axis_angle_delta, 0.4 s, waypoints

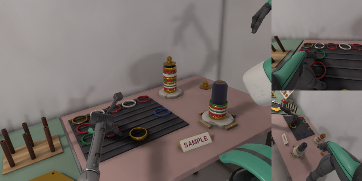R 420 -198 365, 0 -1 -100, 87 50 -1, 96, tips 15 -12 123, 21 106 124, 4 106 125, -13 107 122, -28 104 102. L 663 341 28, 31 -49 -82, -89 -45 -7, 86, tips 15 4 124, 24 -97 126, 7 -97 125, -10 -40 66, -21 -39 59. Base. Camera -43 504 507, 84 -35 -41, -41 -91 -9

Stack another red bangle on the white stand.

right position: 0.0 0.0 0.0
left position: 0.0 0.0 0.0; gripper: 6.7; thumb: 0.2 -1.6 0.1; index: 0.0 -0.1 0.0; middle: -0.3 0.9 0.0; ring: 0.0 -0.1 0.0; little: 0.0 0.0 0.0
